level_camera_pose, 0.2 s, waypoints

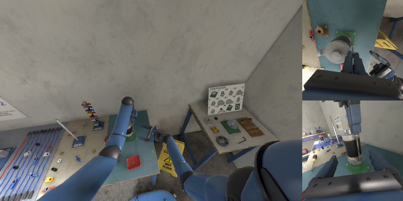R -85 781 439, -94 9 33, 33 0 95, 94. L -151 718 485, 0 100 0, 100 0 9, 9. Base. Camera 939, 0 70 71, 100 0 0
R479695360406509533533500595094 L462680371500600500600500509009 B500500500

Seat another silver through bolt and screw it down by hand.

L462679371500600500600500507021
